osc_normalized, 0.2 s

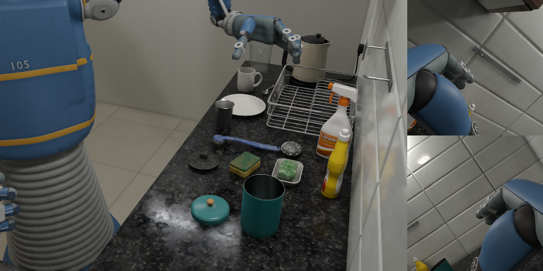R 703 -82 262, -9 97 -23, 92 17 34, 154, tips 26 -17 196, 37 167 199, 7 168 200, -22 168 194. L 456 710 365, 86 -42 -28, -47 -87 -16, 154, tips 26 17 196, 37 -167 199, 7 -168 200, -22 -169 194. Camera 1429 29 780, -76 37 -53, 42 91 2

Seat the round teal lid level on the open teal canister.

[0.001, 0.001, 0.000, 0.000, 0.000, 0.000, -1.00, 0.000, 0.000, 0.000, 0.000, 0.000, 0.000, 0.000, 0.000, 0.000, 0.000, 0.000, 0.000, -0.002, 0.002, -0.001, 0.000, 0.000, 0.000, -0.82, 0.000, 0.000, 0.000, -0.035, 0.000, -0.003, 0.003, 0.305, -0.078, 0.000, 0.259, -0.025]
